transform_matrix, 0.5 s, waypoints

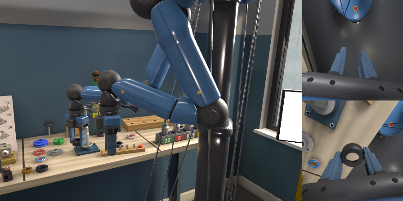R 472 16 108, 0 0 -100, -99 12 0, 49. L 205 223 203, 0 1 -100, -59 81 0, 30. Base. Camera -127 890 548, 27 -93 -24, -96 -29 2
right matrix: -0.116 -0.993 0.004 0.472 -0.993 0.116 0.002 0.016 -0.002 -0.003 -1.000 0.108; gripper: 0.049
left matrix: -0.807 -0.591 0.001 0.205 -0.591 0.807 0.007 0.223 -0.005 0.005 -1.000 0.203; gripper: 0.030
base: 0.000 0.000 0.000

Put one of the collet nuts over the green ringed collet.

right matrix: 0.429 -0.903 0.002 0.401 -0.903 -0.429 0.001 -0.016 0.000 -0.002 -1.000 0.165; gripper: 0.039
